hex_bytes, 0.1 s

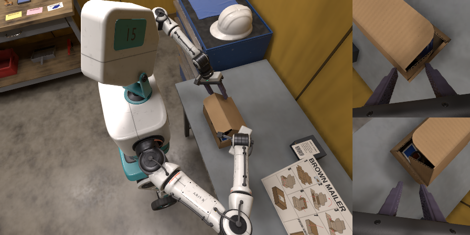R 257 981 407, 21 90 38, 47 -44 77, 40. L 190 1004 691, 44 87 -23, -77 50 40, 67. Base. Camera 1928, -5 87 49, 100 6 0

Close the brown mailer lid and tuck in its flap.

8637BA7AB854800741E967ED7FA7FF7E68128A97B7800800800
